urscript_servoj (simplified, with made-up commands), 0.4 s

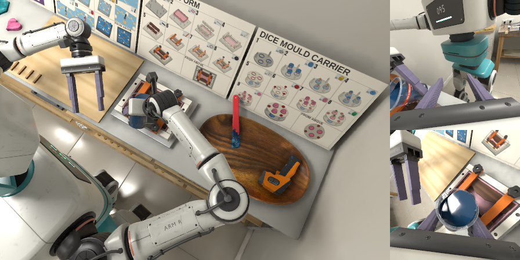R joints 100 32 -102 109 -68 53 26, 392 25 101, -9 52 -85, 66 -61 -44, 72. L joints 50 53 -50 101 136 -100 -88, 291 142 146, -64 -65 -40, -69 72 -7, 75. Torso joints 379. Base. Camera 239 -361 962, 25 21 -94, 64 -77 0
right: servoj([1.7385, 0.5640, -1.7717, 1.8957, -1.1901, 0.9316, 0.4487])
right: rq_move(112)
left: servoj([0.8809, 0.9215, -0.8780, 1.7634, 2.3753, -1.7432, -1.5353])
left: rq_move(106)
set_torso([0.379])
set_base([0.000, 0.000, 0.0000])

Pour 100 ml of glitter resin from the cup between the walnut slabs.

right: servoj([1.7208, 0.5403, -1.7546, 1.8341, -1.1160, 0.9923, 0.4211])
right: rq_move(129)
left: servoj([0.8806, 0.9220, -0.8779, 1.7643, 2.3752, -1.7428, -1.5353])
set_base([0.000, 0.000, -0.0001])
